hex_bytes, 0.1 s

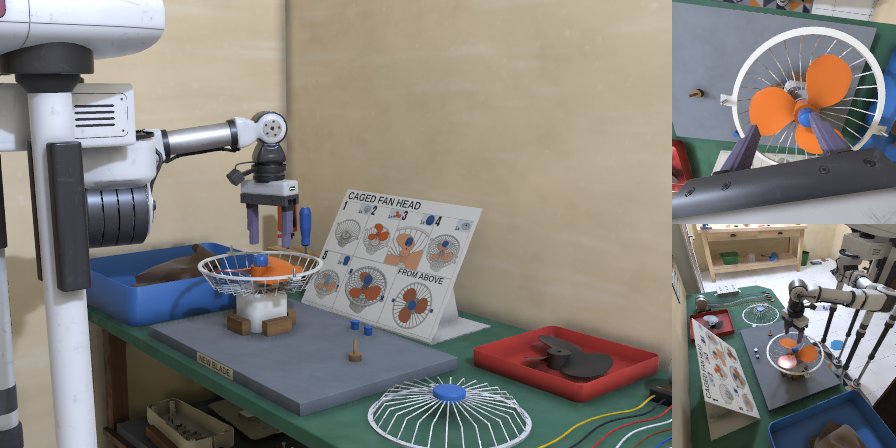R -132 315 1629, 0 100 -2, -84 1 54, 69. Base. Camera 530, 0 17 99, 100 0 0

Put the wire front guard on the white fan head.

8956F582580684C6995E8800800800
